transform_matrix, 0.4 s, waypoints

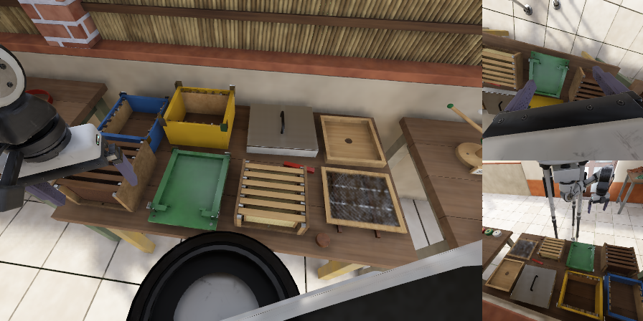R 479 181 374, 0 0 -100, -8 100 0, 110. Base. Head -15 54. Camera 240 -18 709, 56 -15 -81, -26 -97 0
matrix: -0.997 -0.076 -0.003 0.479 -0.076 0.997 0.001 0.181 0.003 0.002 -1.000 0.374; gripper: 0.110
base: 0.000 0.000 0.000
head: -0.259 0.951

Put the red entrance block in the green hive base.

matrix: -0.972 -0.236 0.002 0.525 -0.236 0.972 0.001 0.100 -0.002 0.001 -1.000 0.330; gripper: 0.053
